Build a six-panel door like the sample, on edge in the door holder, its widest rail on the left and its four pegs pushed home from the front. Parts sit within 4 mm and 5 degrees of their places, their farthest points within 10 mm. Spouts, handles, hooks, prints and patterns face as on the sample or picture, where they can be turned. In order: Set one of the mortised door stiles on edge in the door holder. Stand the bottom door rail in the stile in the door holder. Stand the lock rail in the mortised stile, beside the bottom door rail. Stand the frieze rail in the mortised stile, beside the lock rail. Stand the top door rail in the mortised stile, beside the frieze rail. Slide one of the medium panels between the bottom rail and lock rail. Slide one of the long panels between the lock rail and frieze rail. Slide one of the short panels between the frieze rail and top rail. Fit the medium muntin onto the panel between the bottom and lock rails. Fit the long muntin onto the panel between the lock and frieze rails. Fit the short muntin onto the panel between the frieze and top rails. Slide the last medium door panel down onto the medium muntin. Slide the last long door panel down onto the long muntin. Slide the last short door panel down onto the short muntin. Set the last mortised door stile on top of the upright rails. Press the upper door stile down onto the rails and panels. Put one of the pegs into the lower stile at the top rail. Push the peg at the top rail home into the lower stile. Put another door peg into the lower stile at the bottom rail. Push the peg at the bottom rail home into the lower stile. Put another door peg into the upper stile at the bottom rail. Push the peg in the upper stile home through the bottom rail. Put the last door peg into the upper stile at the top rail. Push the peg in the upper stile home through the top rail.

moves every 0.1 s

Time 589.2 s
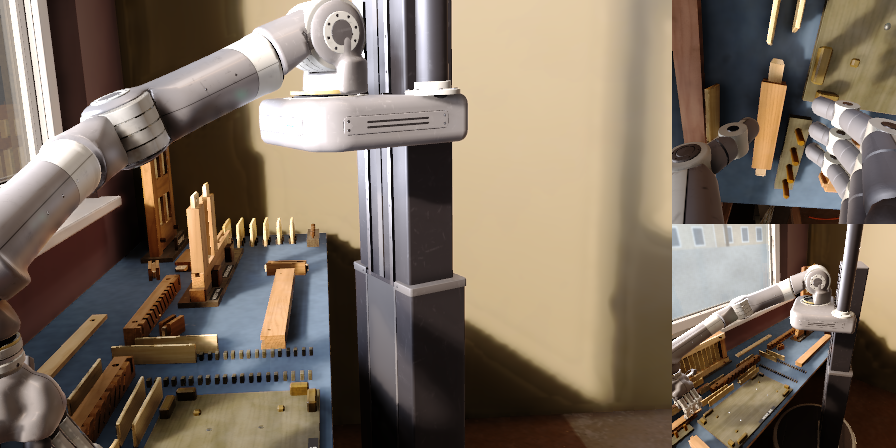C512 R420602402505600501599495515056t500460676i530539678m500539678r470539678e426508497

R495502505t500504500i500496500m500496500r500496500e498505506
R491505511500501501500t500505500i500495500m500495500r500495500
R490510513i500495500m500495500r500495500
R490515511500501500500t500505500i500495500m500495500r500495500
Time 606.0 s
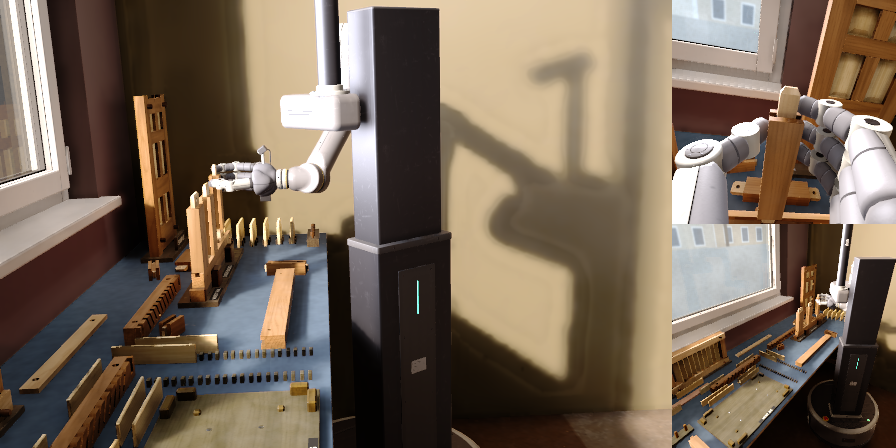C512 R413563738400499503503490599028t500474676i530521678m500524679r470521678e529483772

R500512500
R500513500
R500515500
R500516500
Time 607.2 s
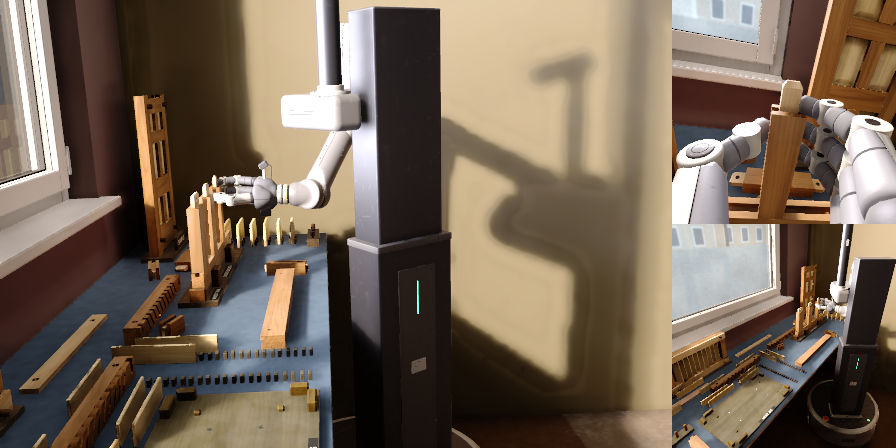C512 R413572737400498504504489599027t500475675i530522678m500525679r470522678e527494771

R501497501
R501496501
hold
hold
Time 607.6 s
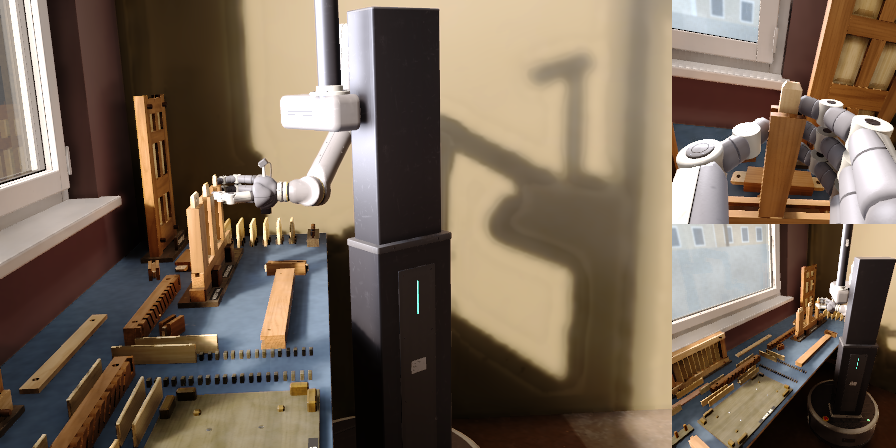C512 R413571738400499503504490599027t500475675i530522678m500525679r470522678e528491771

hold
R500504500
R500509499500501500500
R501514499
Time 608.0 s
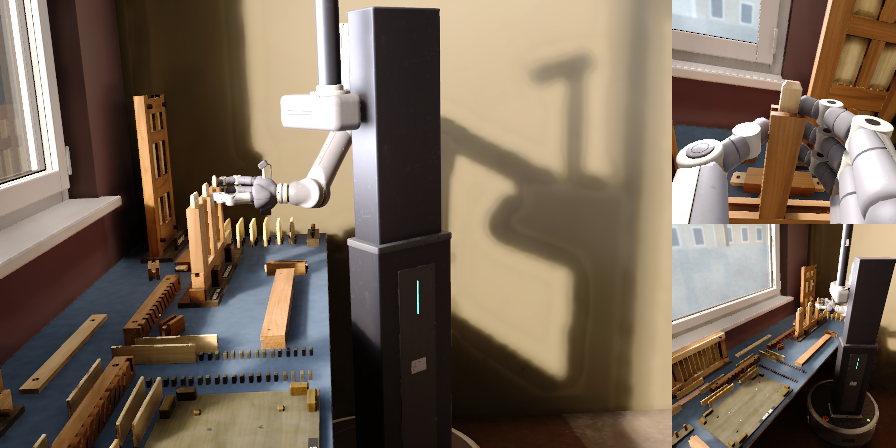C512 R413572737400497504504490599027t500475675i530522678m500525679r470522678e527493771

R501517500
R500522499500501498500
R501525499499501497500
hold
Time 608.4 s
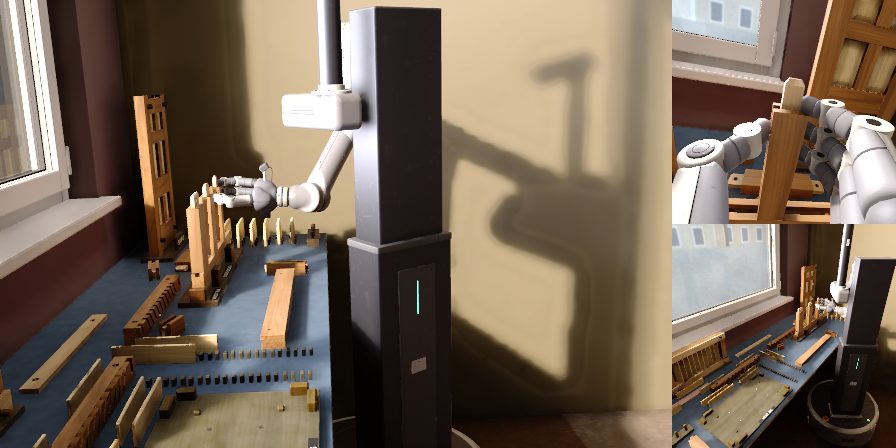C512 R413573737400495505505488599027t500476675i530524679m500526680r470523678e527496770

R501522500
R501516500
R501510501
R501504501
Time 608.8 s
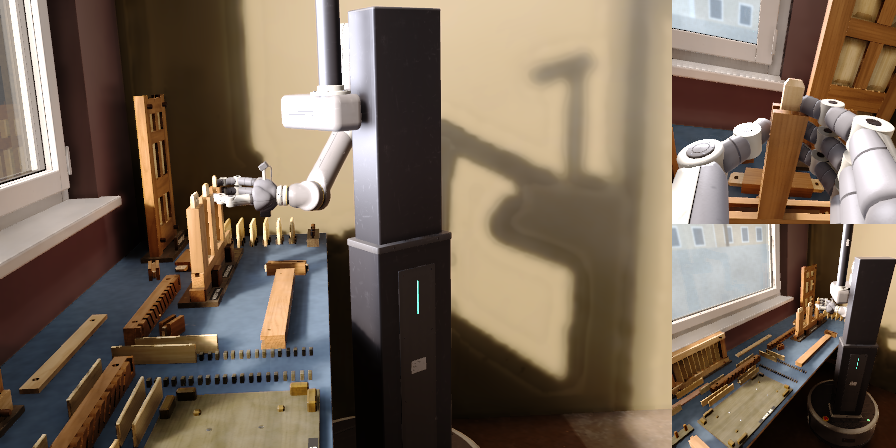C512 R413572737400497505505489599027t500476675i530524679m500526680r470523679e528495770

R502500501
R501500501
R501500501
hold
hold
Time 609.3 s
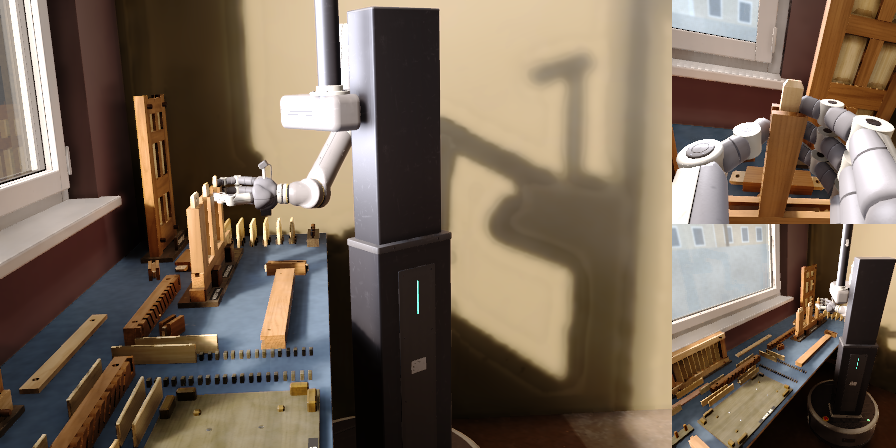C512 R413572738400498505505490599027t500475675i530523678m500526680r470523679e528493770

Rt500517494i500490497m500487496r500489496
Rt500506498i500496499m500495499r500496499
Rt500499500i500501500m500501500r500501500
Rt500498500i500502500m500502500r500502500
Rt500497500i500504500m500504500r500504500
Rt500496500i500505500m500504500r500504500
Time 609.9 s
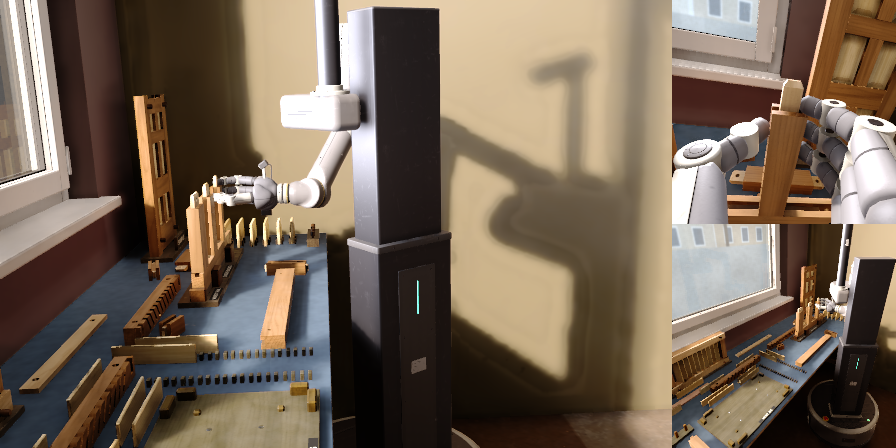C512 R414572738400499505505490599033t500472676i530526678m500529680r470526679e528493770

Rt500490500i500510500m500509499r500510499
Rt500492500i500510499m500506498r500508499
Rt500495500i500505499m500503498
Ri500501500m500500499r500502500
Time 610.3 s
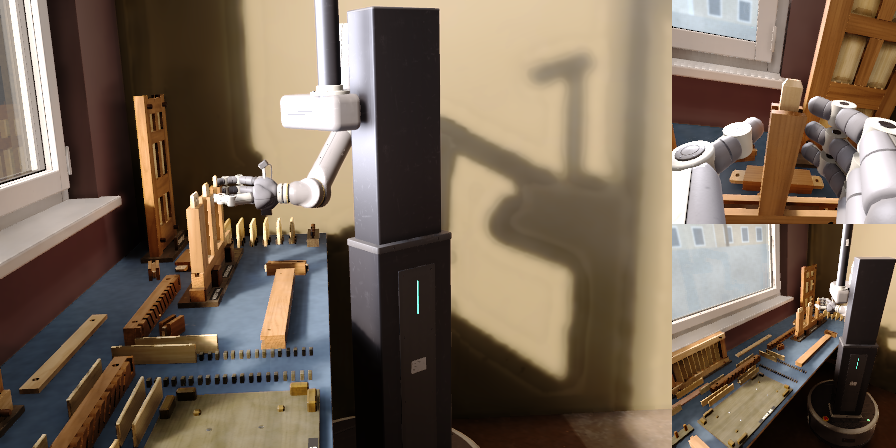C512 R414572738400499505505490599046t500464676i530534678m500534678r470534678e528493771

Rm500499500
hold
R501500500
R506500499
R513500499
R521500498
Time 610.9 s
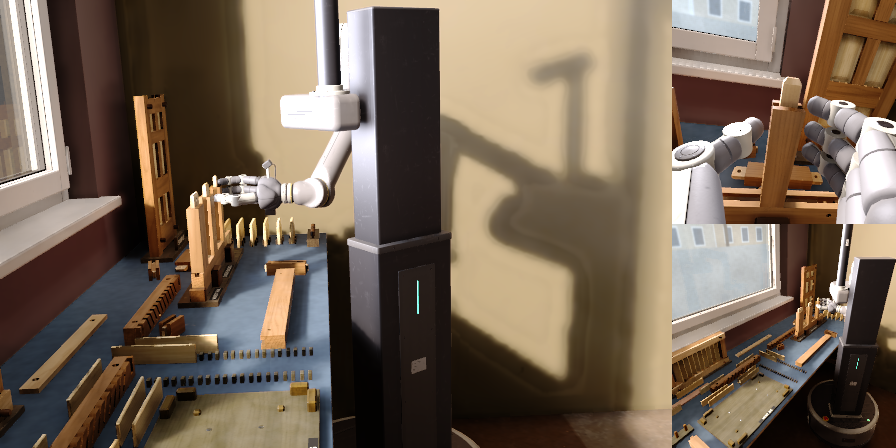C512 R418572738400499505505490599046t500464676i530534678m500534678r470534678e530492770

R525500498
R521501498r500499500
R514501499
R506500499
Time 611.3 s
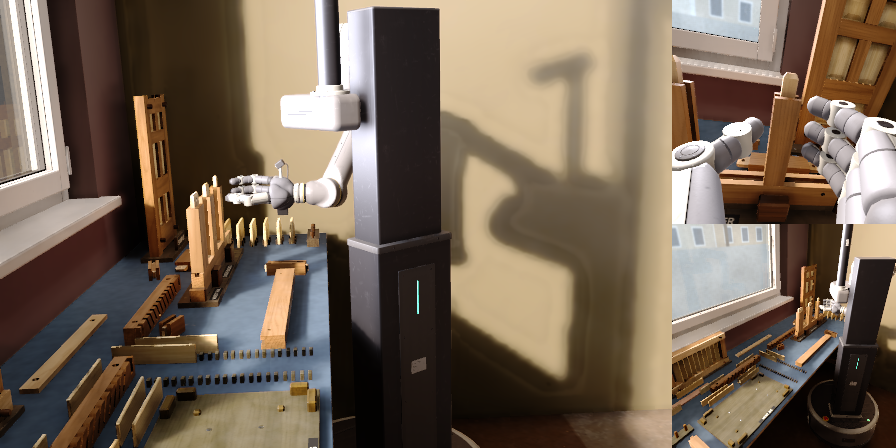C512 R426572737400499505505490599046t500464676i530534678m500534678r470534678e536491770

hold
hold
R503494506498500500500t500496500i500504500m500504500r500504500
R506486512496500499500t500490500i500510500m500510500r500510500
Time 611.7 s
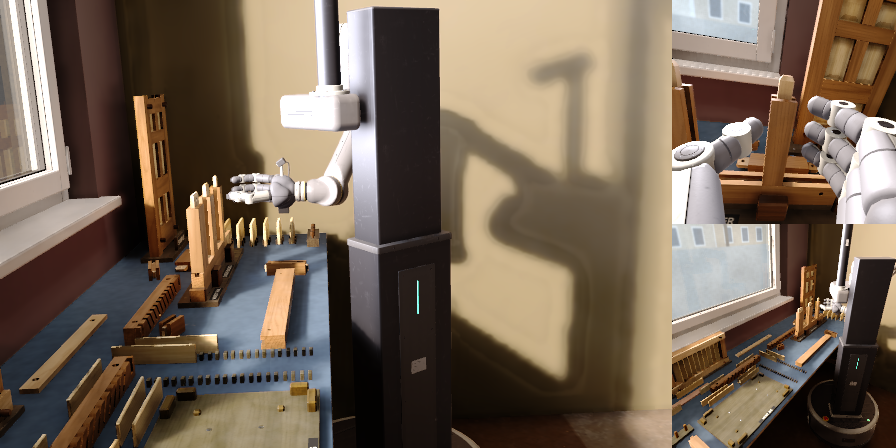C512 R427570739400499505505492600049t500463676i530535678m500535678r470535678e537489770

R509476519493500498500
R512469525490501498500e510452501
R513464530488501497500
R512462532486501496500i500501500
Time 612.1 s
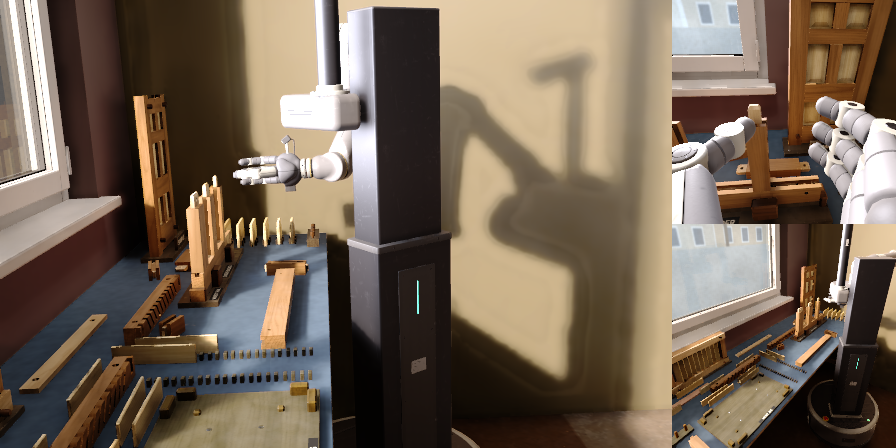C512 R432556751400506506506508599065t500455676i530543678m500543678r470543678e541469770

R511464531484502495500
R508468529484502494500
R503474525484503492500
R499480521485504491500
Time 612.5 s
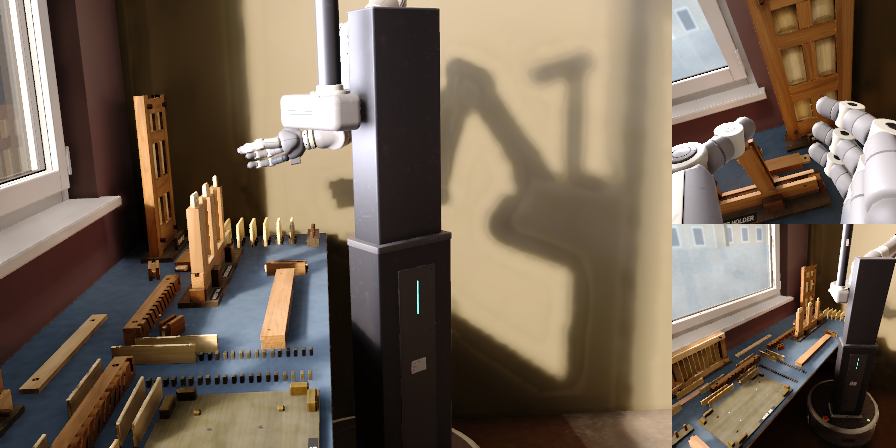C512 R434543763402519507513531594065t500455676i530543678m500543678r470543678e542442764

R496486518486504491500
R495490515486504491500
R493494513486504490500
R491497511487505489500
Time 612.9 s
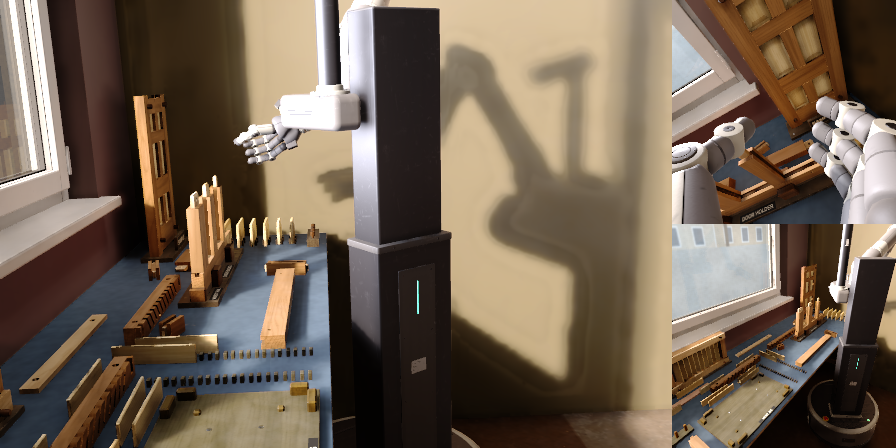C512 R431540770407536507525548584065t500455676i530543678m500543678r470543678e536426758

R489500510488506488500
R488502508488506487500
R487506506488507487500
R486509504489507487500e471483492
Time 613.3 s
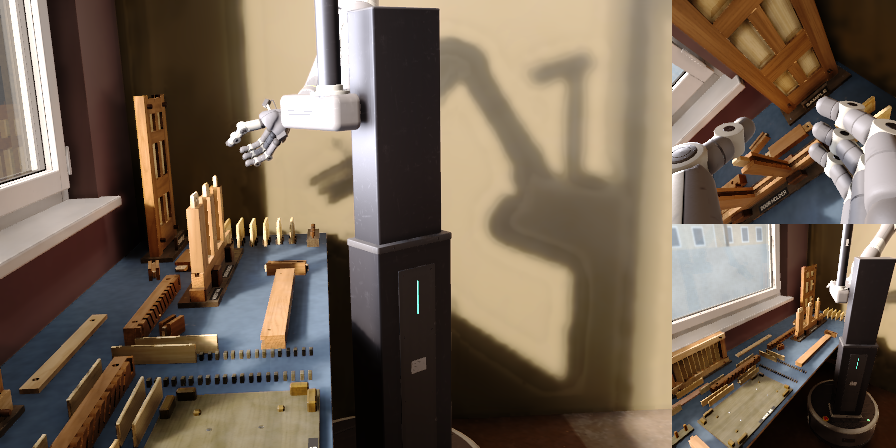C512 R426542772417555507543556571065t500455676i530543678m500543678r470543678e526416753

R485511502491507486500
R484513501491507486500
R483515500491508486500
R483517500492508485500e475500501
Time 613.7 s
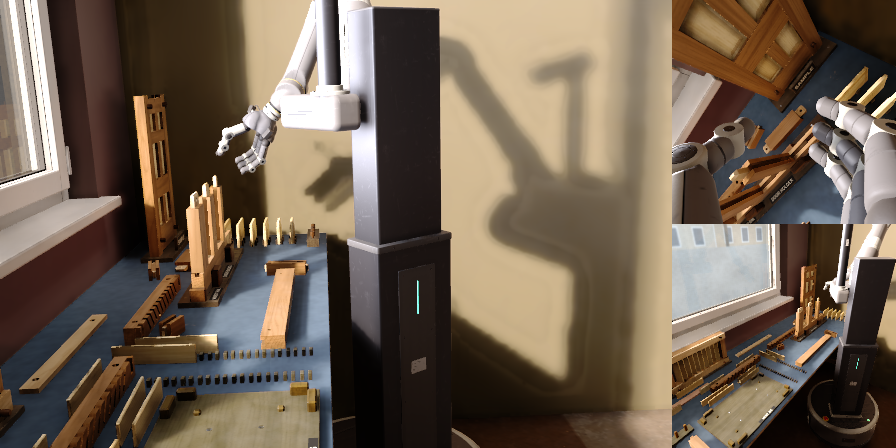C512 R419549773432573507562553557065t500455676i530543678m500543678r470543678e513413751

R482519498492508485500e477507505
R480522497492509485500e471510505
R479525496493509485500e457509501
R477528494494508485500
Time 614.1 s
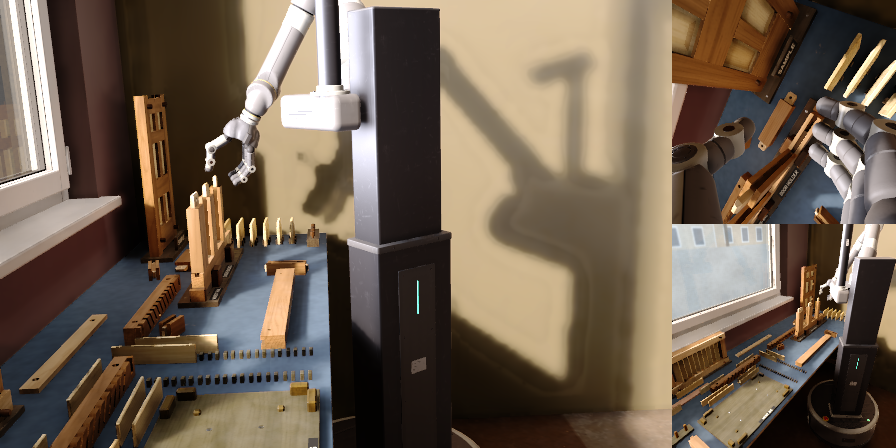C512 R411560771451587506580543542065t500455676i530543678m500543678r470543678e500417753

R476532493495508485500
R475535491495509484500
R474537490496509484500
R473540489496509484500
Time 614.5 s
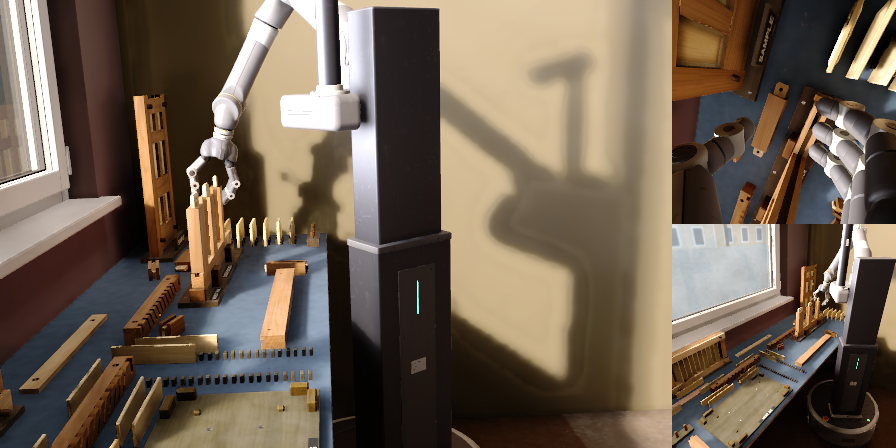C512 R400577766474596503593524528065t500455676i530543678m500543678r470543678e475426750

R472542487497509485500
R472542487498509485500
R474540488498508486500
R477536489498507488500
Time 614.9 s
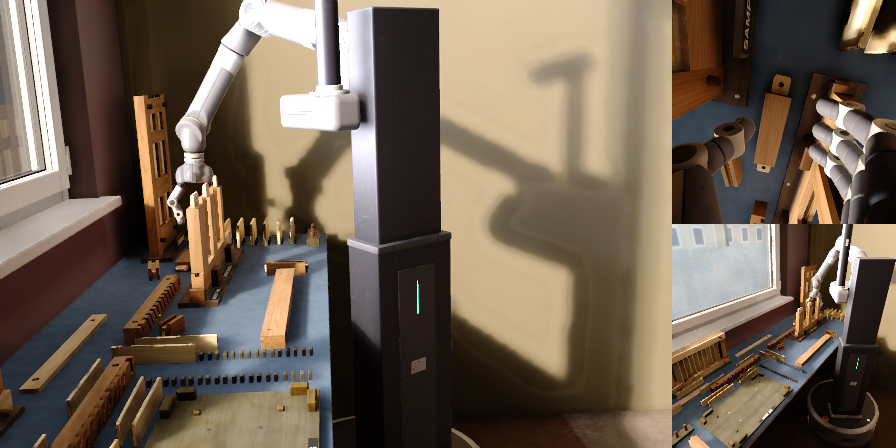C512 R388595760497600501599503515065t500455676i530543678m500543678r470543678e452446744

R484526492499505491500
R490517495500503494500
R495508498
hold
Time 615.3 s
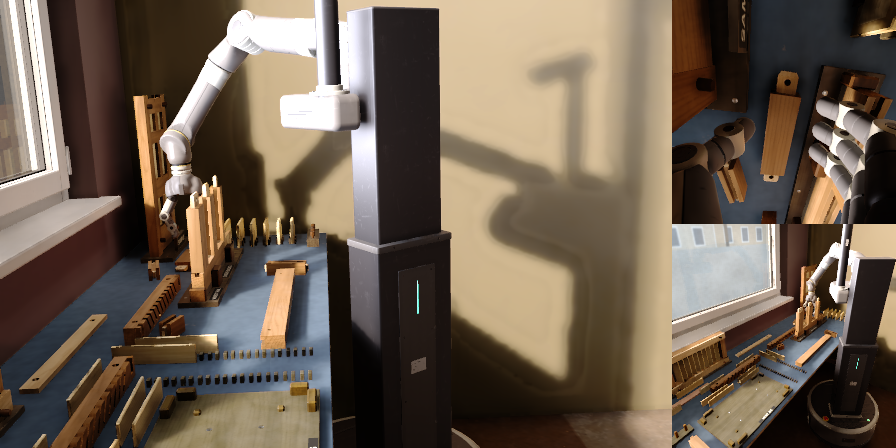C512 R384602758504600500599495511065t500455676i530543678m500543678r470543678e444458739

hold
hold
R500508500t500504500i500496500m500496500r500496500
R500518501t500505500i500495500m500495500r500495500
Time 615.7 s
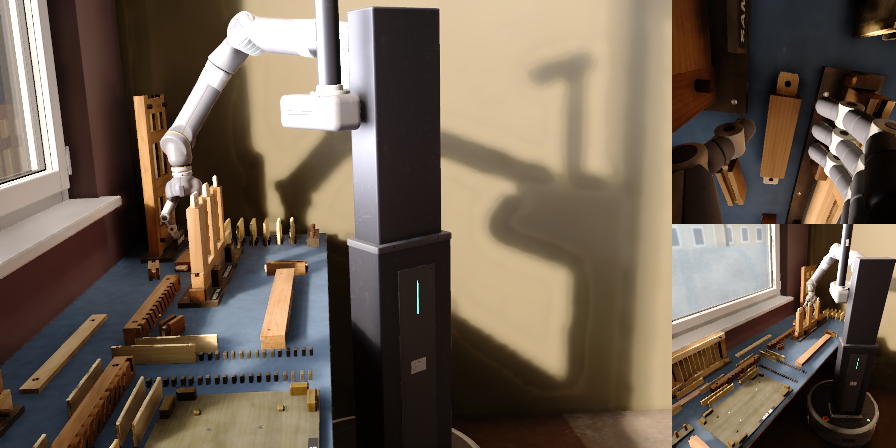C512 R385604758504600501599496511063t500456676i530542678m500542678r470542678e443459739

R501525501i500495500m500495500r500495500
R500527501t500505500i500495500m500495500r500495500e500524503
R501524501t500506499r500497499e500523503
R501519501t500502500r500498500
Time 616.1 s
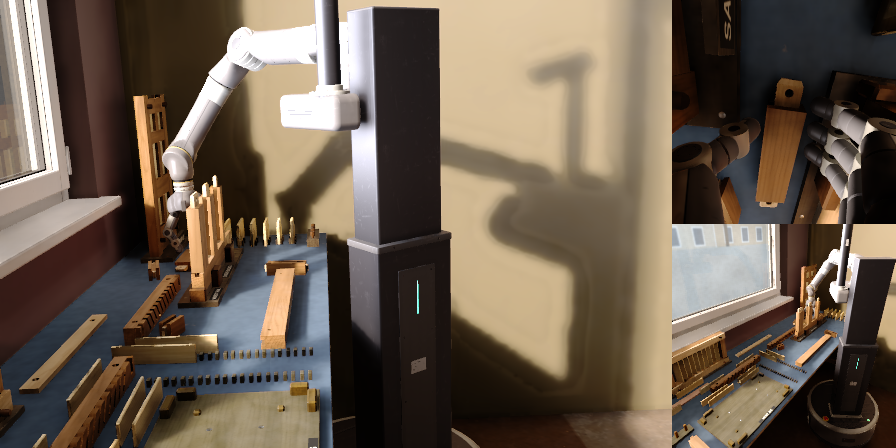C512 R385615759504600500599496511052t500462675i530537678m500537678r470536678e442469740

R500515500t500506499i500496499m500496499r500496499
R500512499t500500501i500499500m500499500r500500501
R500506500
Rm500501500r500501500
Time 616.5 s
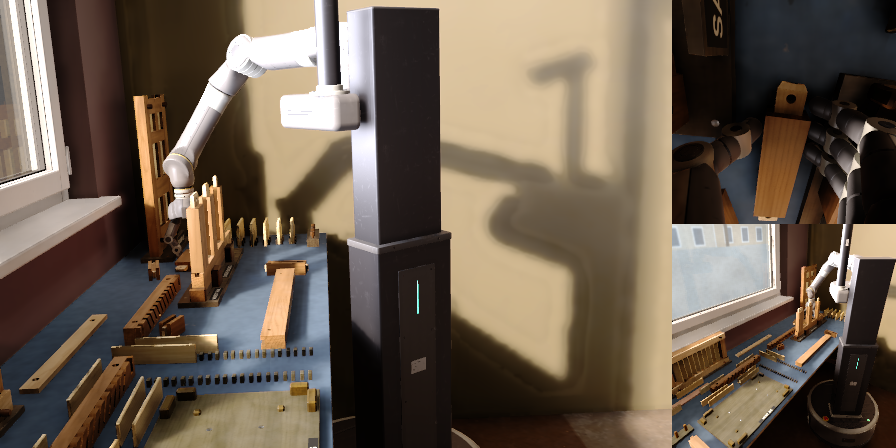C512 R385620758504600501599496511050t500463676i530535678m500535678r470536679e442474740

R500500500t500499500i500501500
hold
R500500500500501500500t500505500i500496500m500496500r500496500
Rt500512500i500488500m500488500r500488500
Rt500512500i500488500
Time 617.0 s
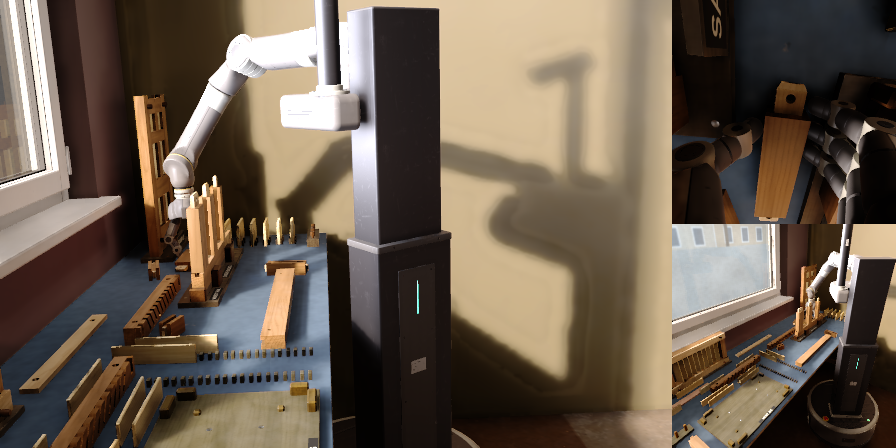C512 R385620758504600501599496510043t500466676i530532678m500532678r470532678e442474740

Rt500502499i500499500m500499500r500500499
Rt500510496i500500499m500496498r500499499
Rt500519492i500496497m500491496r500494497
Rt500523491i500491497m500487496r500490497
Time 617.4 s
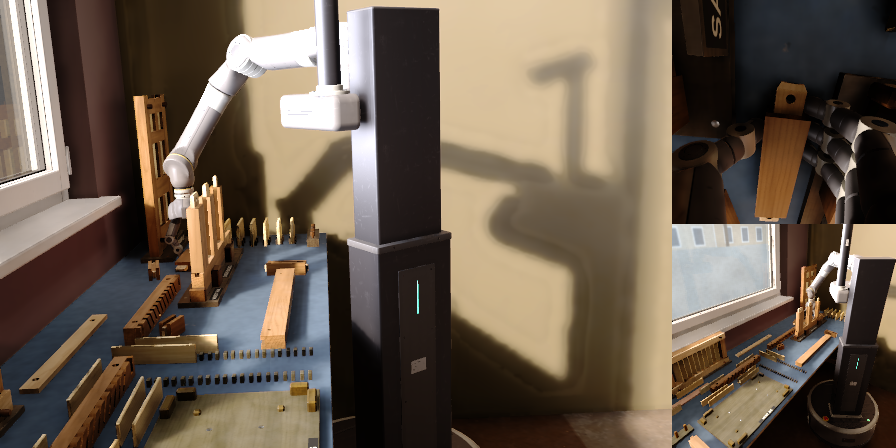C512 R385620758504600501599496510040t500469675i530528678m500533678r470530678e442474740

Rm500486496r500489497
Rt500522493i500490497m500484496r500488497
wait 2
R500491500r500488497
R500482501
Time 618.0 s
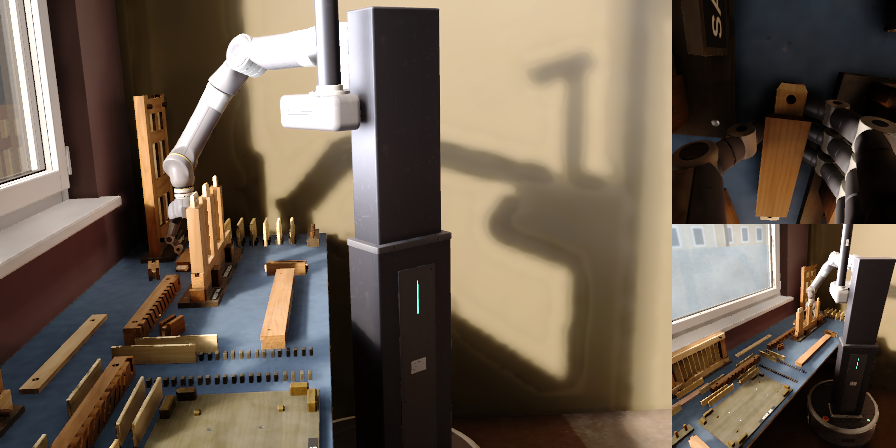C512 R385618758504600501599496510039t500470675i530527677m500532678r470530678e442473740

R500470502500499501500
R499462505501498502500
R497461515502495506500
R497465523504491509500
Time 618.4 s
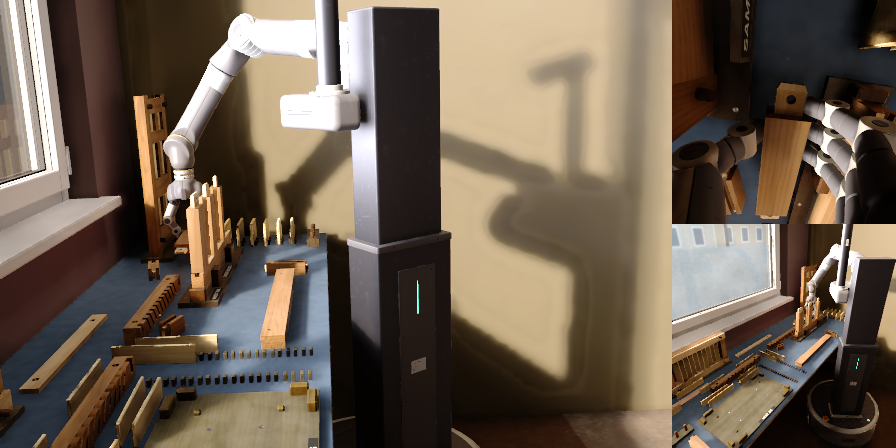C512 R384604762499600503599501514039t500470675i530527677m500532678r470529678e445458741

R496470528505489511500e523474515
R496475527505489512500
R497478524506489511500
R497480521506488511500
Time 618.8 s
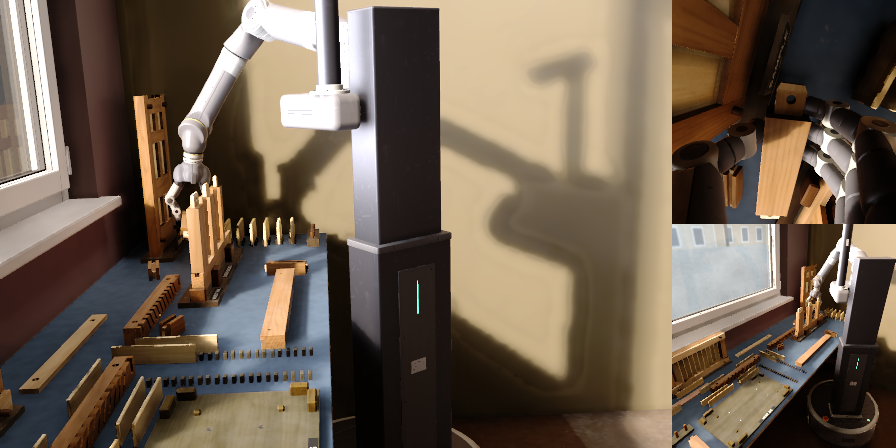C512 R381592774480598510594516532039t500470675i530527677m500532678r470529678e454448747

R498482517506488511500
R499483516506488511500
R500483513507488510500
R500483511507488510500
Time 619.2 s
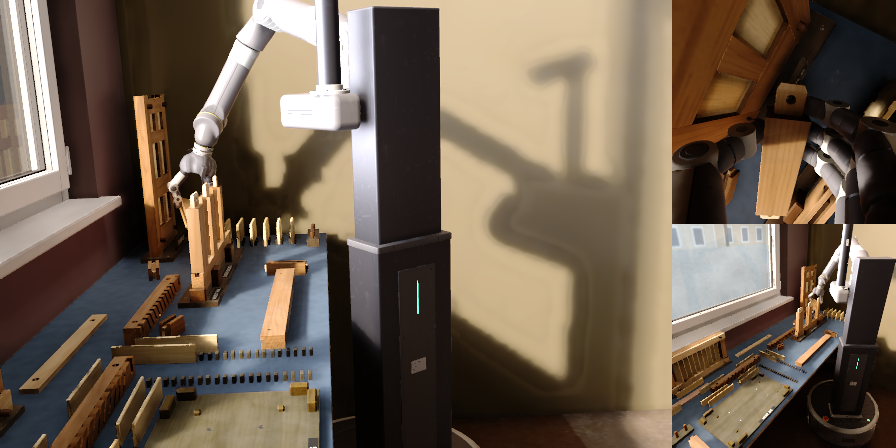C512 R380584781462592514582526551039t500470675i530527677m500532678r470530678e461441750

R501484509507488511500
R502484509507488511500
R504484507508489510500
R503484504508489510500e501488494
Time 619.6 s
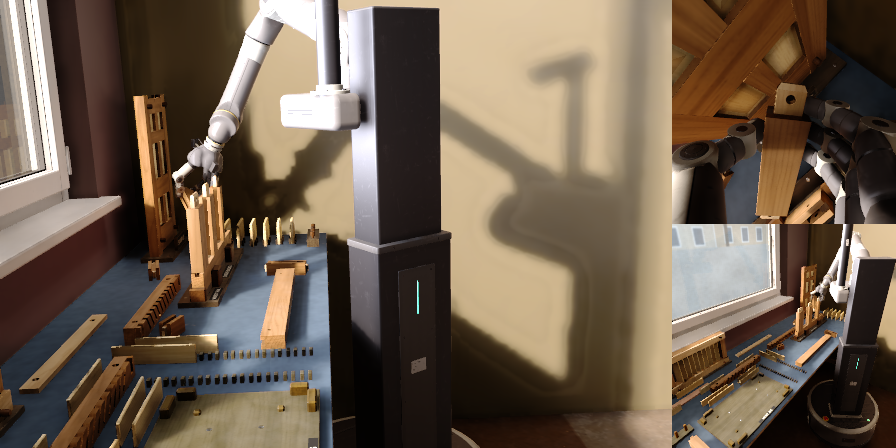C512 R380577785445582515566531568039t500470675i530527677m500532678r470530678e465436750

R503484501508489510500
R505484502508489510500
R506485501509489511500
R508485500509489511500
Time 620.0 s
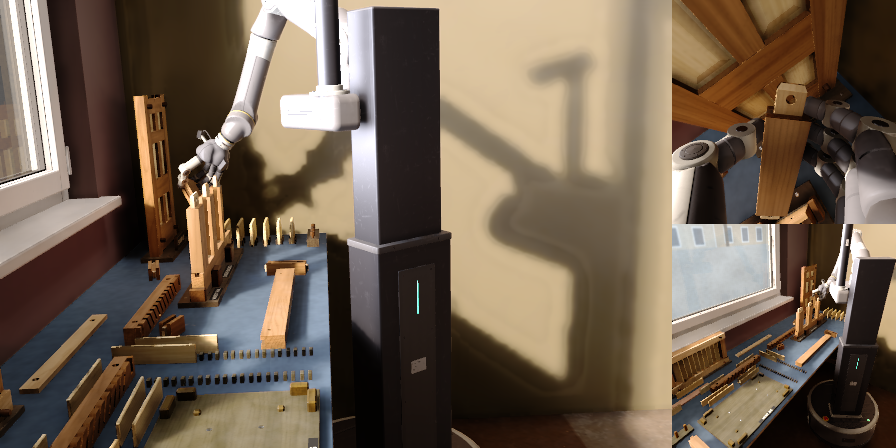C512 R382569786430570515548531582039t500470675i530527677m500532678r470530678e468433750

R508485496509490511500
R509485495509491511500e511500506
R510486494510491511500
R511486493510491511500
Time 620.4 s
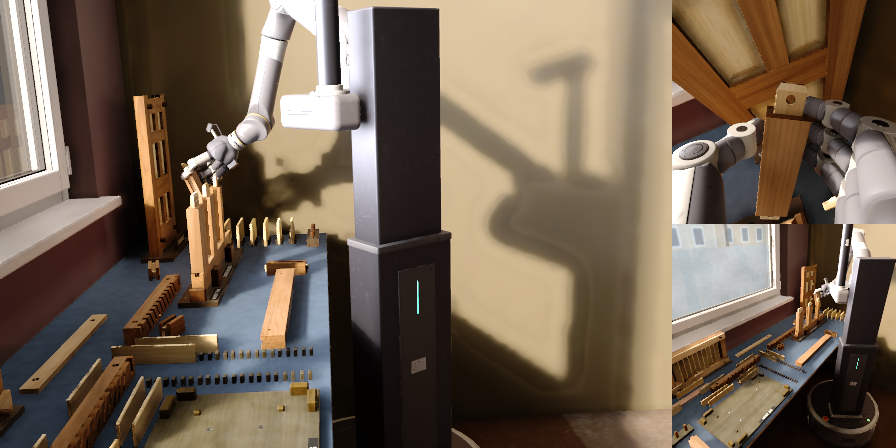C512 R385562784417555513530524592039t500470675i530527677m500532678r470530678e473433753

R513487491509491511500
R515488490510491512500i500491499m500484496r500487497
R517489488510492512500
R519490487510493512500
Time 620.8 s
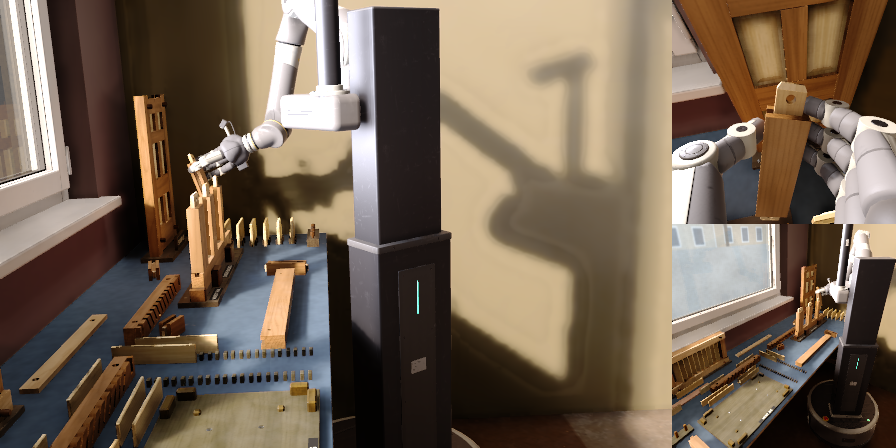C512 R392556779408538508514514598039t500470675i530527678m500532678r470529678e482436759

R520491486510494513500
R522492484510494514500
R525497480510495514500e522527515
R527504476510496514500
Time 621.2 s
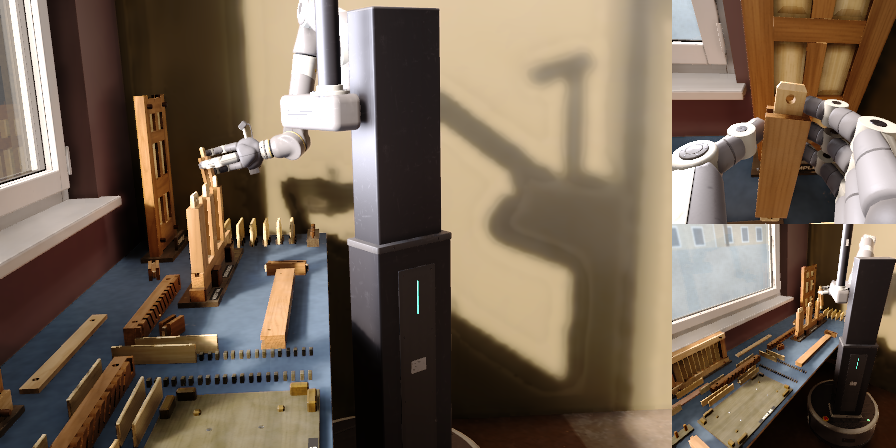C512 R402553772402517505505500600039t500470675i530527678m500532678r470529678e492445765

R527512474508497513500
R525516477506497511500
R516517485504498507500
R506515493502499503500
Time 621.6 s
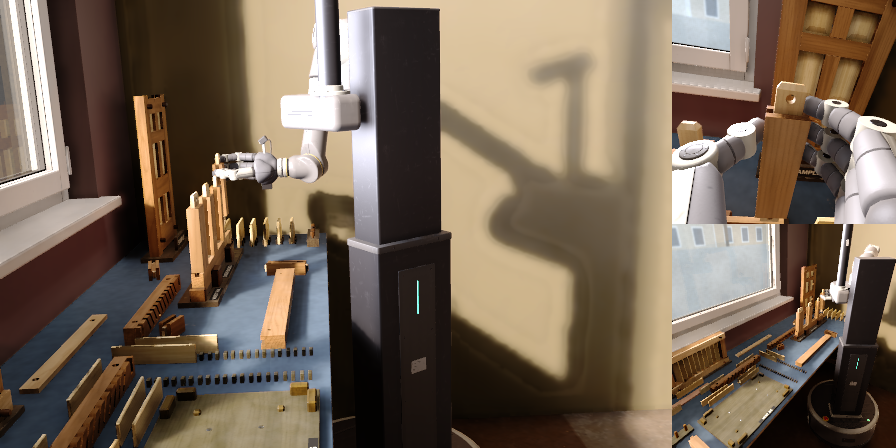C512 R412558763400500502502490600039t500470675i530527678m500532678r470529678e500462771

R501509498
hold
hold
hold
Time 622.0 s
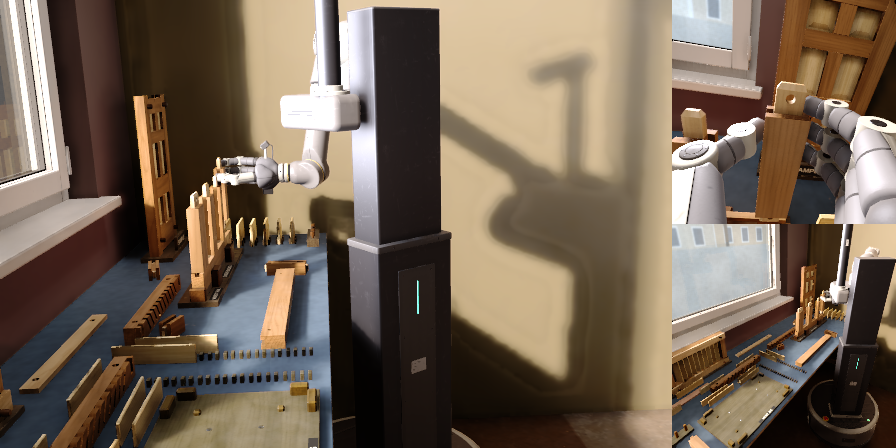C512 R413561762400499502502490599039t500470675i530527678m500532678r470529678e501465772

R499504499499501500500
R500508498499503500500
R500510498
R500511499
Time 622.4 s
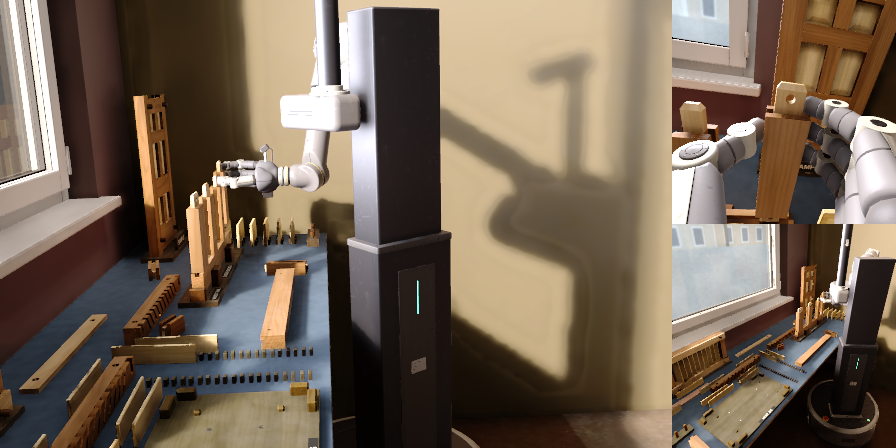C512 R413564762400500504504491599039t500470675i530527678m500532678r470529678e501468772

R500512500e496513500
R501516500e496514500
R500519500e496515500
R500519500
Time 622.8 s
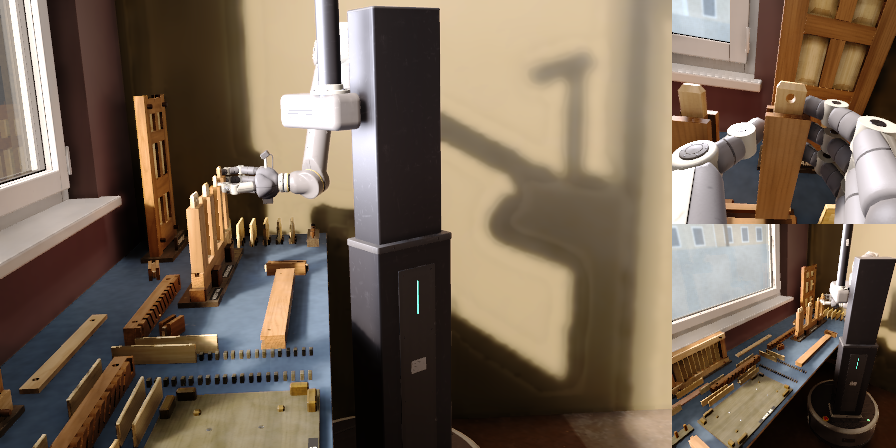C512 R413569762400499504504490599039t500470675i530527678m500532678r470529678e500473772

R501519499
R501518499
R501517499i500490497m500486497r500489497
R500519499
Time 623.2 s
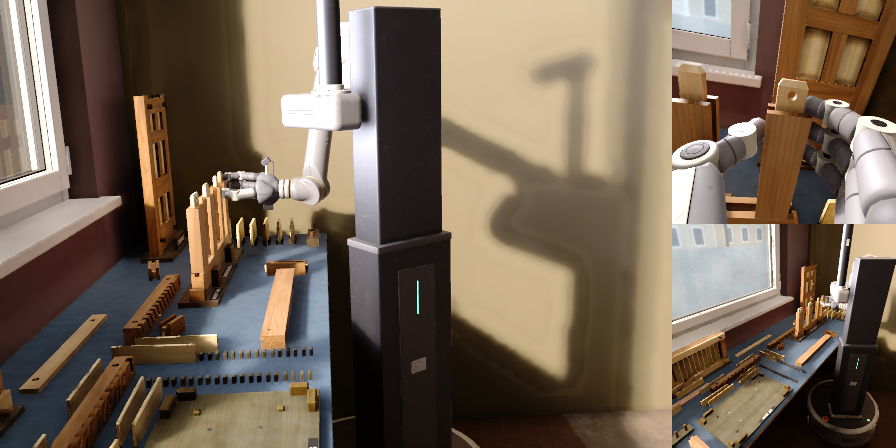C512 R413572762400497504504489599039t500471675i530528678m500533678r470530678e500478772

R500515499
R501511500
R501505501
R501500502
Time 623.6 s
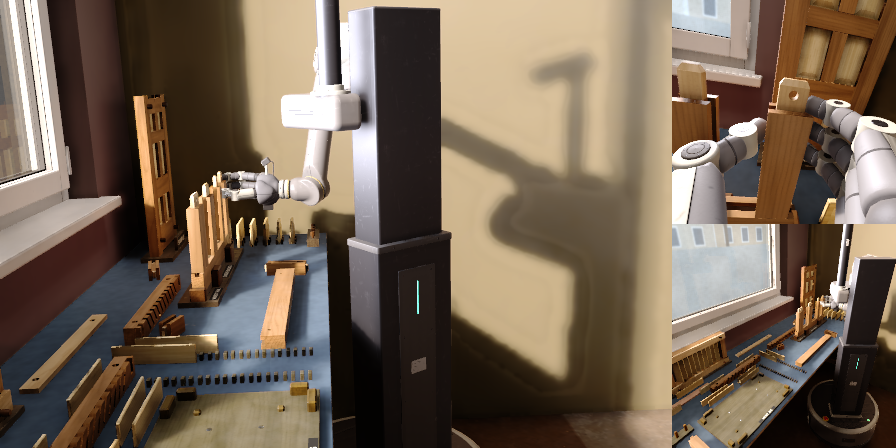C512 R413572762400498504504489599039t500471675i530529678m500534679r470530678e500477772

R501499501
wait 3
Rt500511496i500494498m500492498r500494498
Rt500499500i500499500m500499500r500499500
Rt500499500i500502500m500502500r500502500
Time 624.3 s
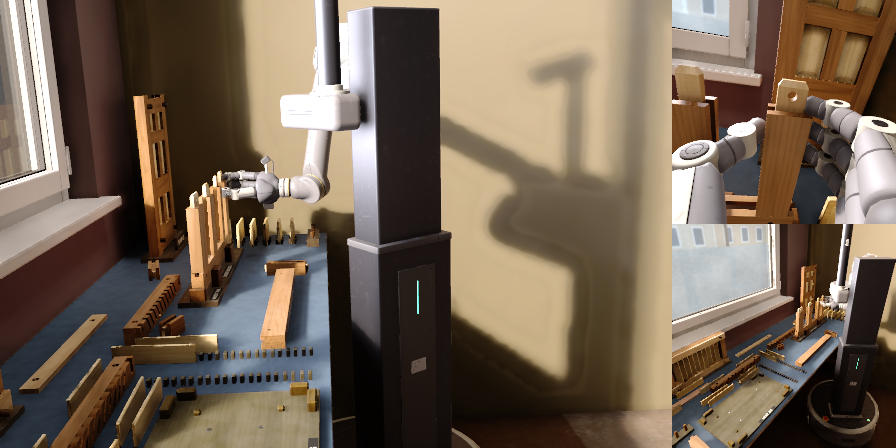C512 R413572762400499504504490599042t500469675i530529678m500534679r470531678e500476772

Rt500498500i500503500m500503500r500503500
Rt500497500i500505500m500504500r500504500
Rt500491500i500509500m500507500r500507500
Rt500491500i500510500m500504500r500505500
Ri500507500m500501500
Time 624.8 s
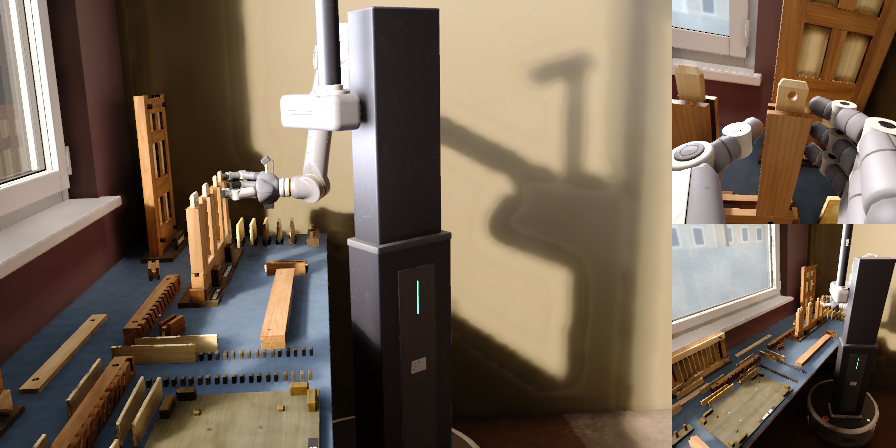C512 R413572762400500504504491599054t500463675i530537678m500540679r470537678e500476772

Ri500502500
Ri500499500
hold
hold
R503500500
